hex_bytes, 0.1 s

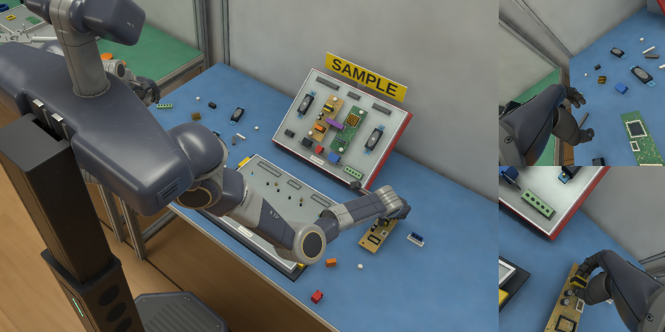R 424 1144 852, 0 100 0, 65 0 76, 17, tips 15 31 124, 24 62 126, 7 63 125, -10 40 60, -21 40 54. L -341 1025 1250, 0 100 0, -48 0 -88, 52, tips 15 -13 124, 24 -80 125, 6 -80 125, -10 -40 66, -21 -39 60. Base. Camera 1978, 1 73 68, 100 -1 0

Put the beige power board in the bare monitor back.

80180279F800800800FBA8008008008008008008008008008008008008008017F180080080080080080074E800800800800800800800800800800800800800800800800800800
